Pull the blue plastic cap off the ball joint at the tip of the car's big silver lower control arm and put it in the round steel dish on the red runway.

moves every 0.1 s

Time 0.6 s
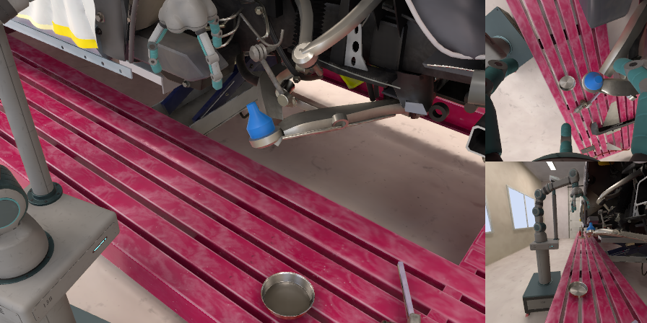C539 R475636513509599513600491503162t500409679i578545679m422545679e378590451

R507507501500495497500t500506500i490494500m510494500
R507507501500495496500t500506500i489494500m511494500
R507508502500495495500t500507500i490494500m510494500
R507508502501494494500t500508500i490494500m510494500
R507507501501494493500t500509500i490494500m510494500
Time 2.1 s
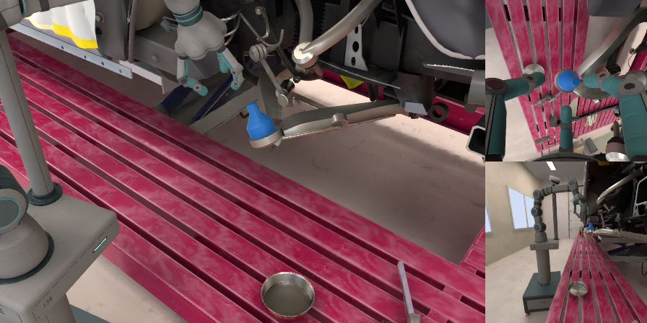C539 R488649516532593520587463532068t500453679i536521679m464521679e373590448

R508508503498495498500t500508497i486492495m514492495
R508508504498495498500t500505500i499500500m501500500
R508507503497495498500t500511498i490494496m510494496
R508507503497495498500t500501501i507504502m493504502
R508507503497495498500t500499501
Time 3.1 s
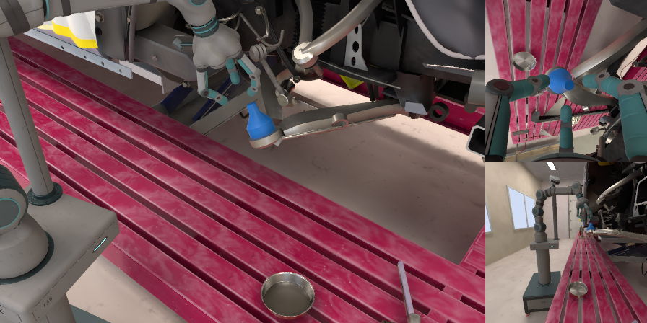C539 R497658519534593516576463553062t500460679i535521678m465521678e381591454

R509505503497495498500
R508506503498495498500
R507505502498496499500
R506504502498497499500
R504503502499497499500
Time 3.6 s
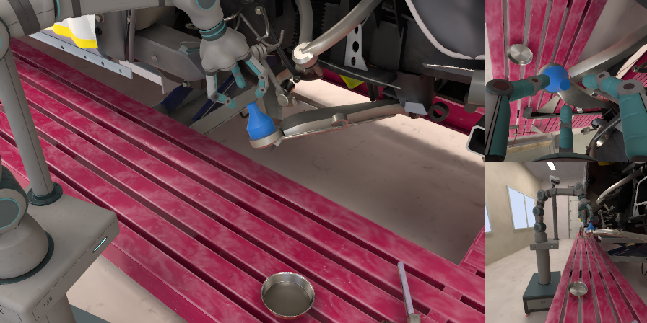C539 R502661520535592514571464561062t500460679i535521678m465521678e384592457

R503501501
R502500500500499500500
R501500500
hold
hold
R502503500t500505500i497498500m503498500
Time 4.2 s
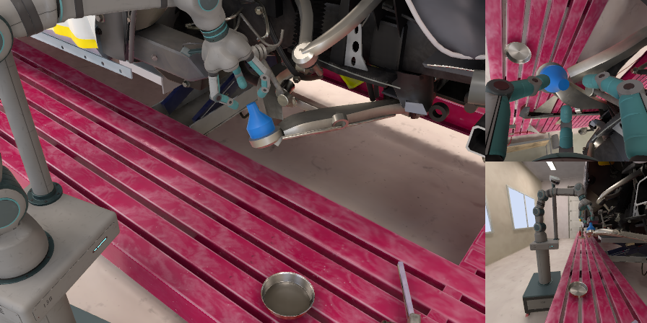C539 R503661521535592515569464562062t500460679i535521678m465521678e385592457

R503507499499500499500
R506514498498500499500t500505500i496498500m504498500
R508517497497501499500t500505500i496498500m504498500
R507517497497501500500t500505500i497498500m503498500
R505513499498500500500t500505500i497498500m503498500
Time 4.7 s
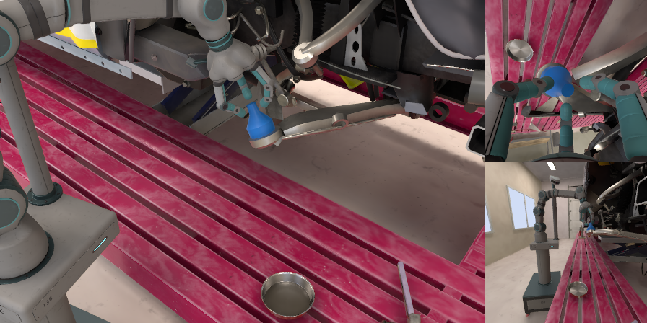C539 R506668520536593511569465563049t500468679i530518679m470518679e387593459

R504508499t500505500i497498500m504498500
R502504499t500505500i497498500m504498500
Rt500505500i496498500m504498500
Rt500505500i496498500m504498500
Rt500505500i496498500m504498500
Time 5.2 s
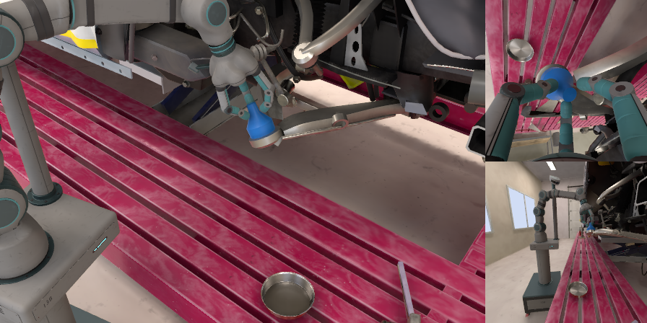C539 R507671519536593510569466564036t500475679i526515679m475515679e388594460

Rt500505500i496498500m504498500
Rt500505500i496498500m504497500
Rt500505500i496498500m504497500
Rt500499500i501500500m504497500
Rt500503498i496497498m503498498
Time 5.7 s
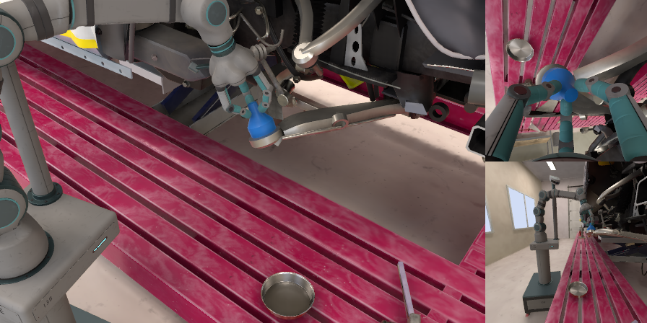C539 R507671519536593510569466564027t500480680i522514679m479512679e388594460

Rt500509495i489493494m510494494
Rt500512494i485492492m512493492
Ri487493493
R499498500
R498496500i488493494
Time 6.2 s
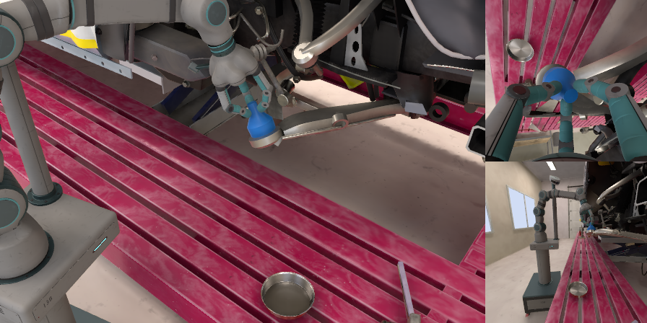C539 R507671519536593510569466564024t500482678i520512678m481511678e388594460

R496490501501500500500m512493494
R494484503502499500500
R491476503503498500500
R488472503504498500500t500511495i487492494m513492493
R487469503505499500500i487492493m513492492
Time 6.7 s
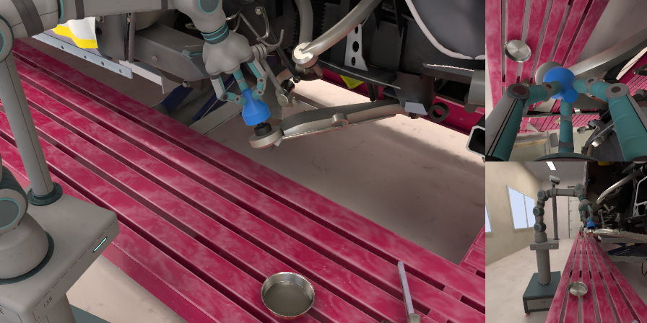C539 R503661521536592515568463563023t500482678i520512678m481511678e384592457

R487471502504499501500t500512494m514492492
R491479500503499501500i486492493
R495487500m514491492
Rt500513493i485491492m515491491
R500499500500499500500
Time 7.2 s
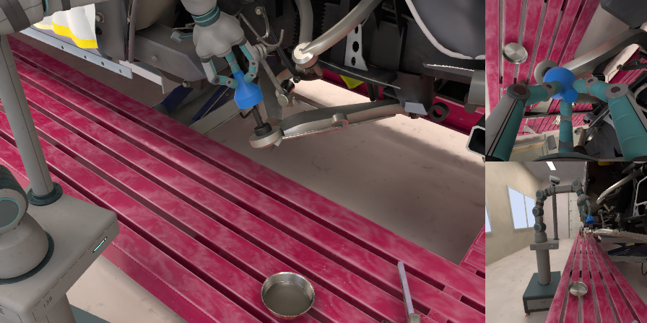C539 R499651521536591520567460562023t500482678i520512678m481511678e381591454

Rm516491491
Ri484491491
R499500499t500514493i484490491m516490490
R497500498500501500500m517490490
R494501495500502501500
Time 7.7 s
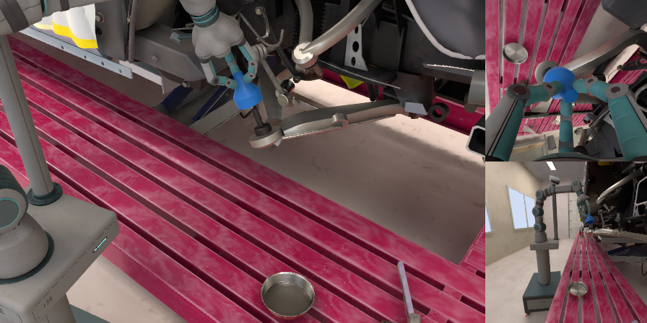C539 R498651521536591520567460562023t500482678i520512678m481511678e380591453

R487503486501505502500
R481507477502508502500
R479517469502511503500
R482528464502513503500
R489537463503513502500
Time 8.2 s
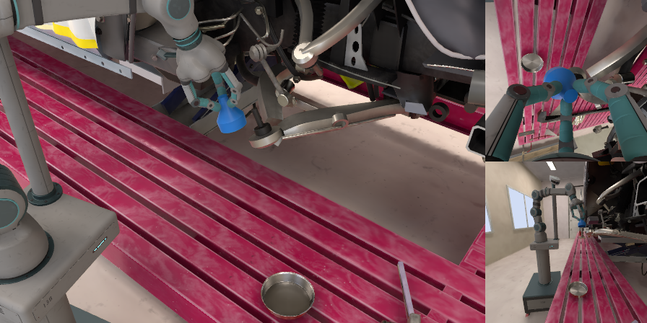C539 R488661505535592517579461547023t500482678i520512678m481511678e370590445

R496542466503513502500
R502545469502514503500
R506546471502514502500
R510548473502514501500
R513547476502514501500
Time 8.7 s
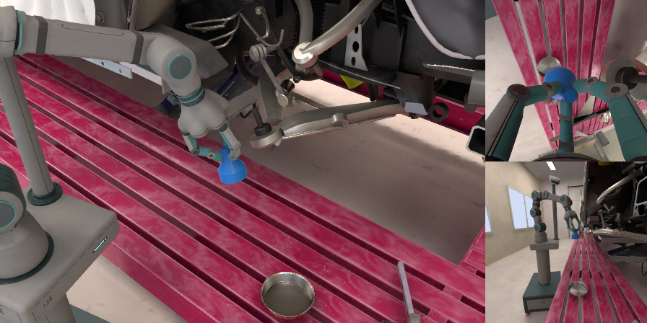C539 R491686489535593513590462522023t500482678i520512678m481511678e368592444

R515547478503514501500
R517548478503514501500
R519548479503514501500
R521547481503514500500
R522547483503514500500
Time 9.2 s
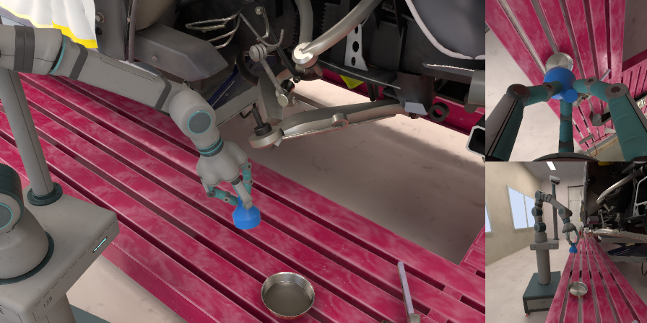C539 R501713477536593509593465495023t500482678i520512678m481511678e383594450

R523547484504514500500
R525547486504513499500
R527547488504513499500
R527547489505514499500i483491491m517489490
R527547491505514499500
